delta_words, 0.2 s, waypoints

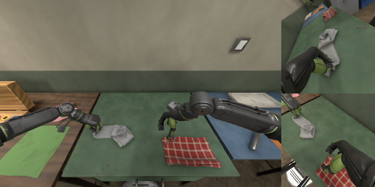R 119 441 221, -21 87 -45, -32 37 87, 48, tips 15 15 124, 24 78 126, 7 78 125, -10 40 66, -22 39 59. L -281 577 297, 3 100 -8, -99 2 -13, 0, tips 15 -37 126, 25 -51 126, 6 -53 125, -10 -40 66, -22 -39 60. Base. Head 0 41. Camera 1413, 0 66 75, 100 0 0

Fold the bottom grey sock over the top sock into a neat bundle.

R right 0 tipaway 0 close 1t500500500i500500500m500500500r500500500l501500500 L right 1 down 3 near 1 tipaway 0t500495498i499504499m500504500r500500500l500500500
